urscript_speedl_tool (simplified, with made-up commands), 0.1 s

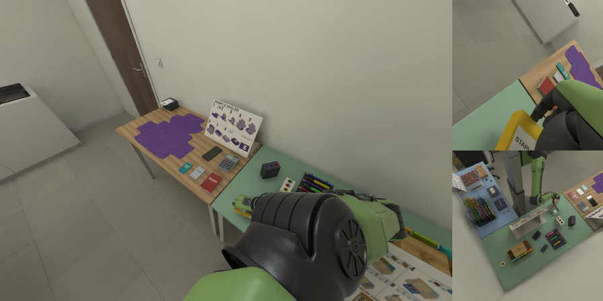R 85 746 320, 10 96 24, -91 -1 41, 55, tips 14 0 124, 15 93 125, 6 45 63, -10 43 56. Base. Head -49 46. Camera 818, 0 72 70, 100 0 0

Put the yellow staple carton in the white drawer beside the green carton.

speedl(in_tool([0.000, 0.000, 0.000, 0.00, 0.00, 0.00]), a=5)
rq_move(150)
set_thumb([0.000, 0.000, 0.000])
set_index([0.000, 0.000, 0.000])
set_middle([0.000, 0.000, 0.000])
set_ring([0.000, 0.000, 0.000])
set_base([0.000, 0.000, -0.50])
set_head([0.00, 0.00])
